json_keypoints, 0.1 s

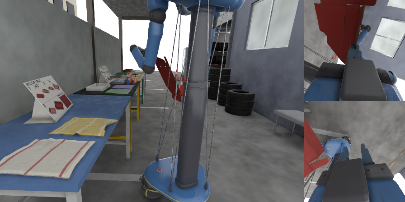R 439 -440 993, 1 0 -100, 0 -100 0, 40. L 462 65 1231, 0 -95 -33, 0 -33 95, 2. Base. Camera -1020 677 1232, 90 -36 -26, -36 -93 3
{"right": {"points": [438.4, -439.9, 1113.4, 439.3, -410.1, 993.4, 439.1, -469.9, 993.5]}, "left": {"points": [462.2, 178.6, 1270.0, 462.5, 61.5, 1241.3, 462.5, 68.7, 1220.6]}, "base": [0.0, 0.0, 0.000]}

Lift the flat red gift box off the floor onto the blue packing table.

{"right": {"points": [438.3, -439.8, 1113.5, 439.2, -410.1, 993.5, 439.0, -469.9, 993.6]}, "left": {"points": [465.3, 182.5, 1271.9, 466.3, 64.7, 1246.9, 466.2, 70.5, 1227.7]}, "base": [0.0, 0.1, 0.001]}
